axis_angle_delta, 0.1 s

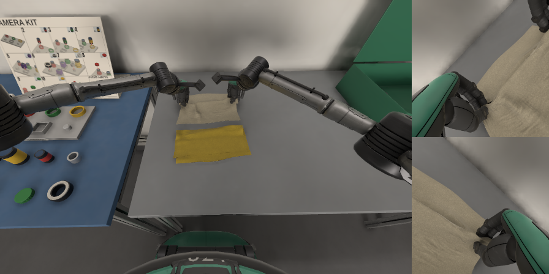R 648 -109 33, 0 0 -100, 100 10 0, 0, tips 17 46 121, 22 59 125, 4 58 124, -13 54 122, -27 56 109. L 637 90 31, 5 1 -100, -99 16 -5, 0, tips 17 -42 122, 21 -58 124, 4 -57 124, -13 -55 122, -28 -56 109. Base. Head 0 46. Camera 140 0 472, 59 0 -81, 0 -100 0

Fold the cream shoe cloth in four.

right position: 0.2 0.0 2.2; rotation: 0.00 -1.00 0.00 0.5; gripper: 0.0; thumb: 0.1 1.8 -0.9; index: -0.1 -1.4 -0.5; middle: 0.0 -0.5 -0.3; ring: 0.0 0.0 0.0; little: 0.0 0.0 0.0
left position: 0.5 -0.1 2.2; rotation: 0.12 0.75 -0.65 0.1; gripper: 0.0; thumb: -0.1 -0.6 -0.2; index: 0.0 0.5 -0.2; middle: 0.0 0.2 -0.1; ring: 0.0 0.1 0.0; little: 0.0 0.1 0.0
base: 0.0 0.0 0.0
head: 0.0 -0.1
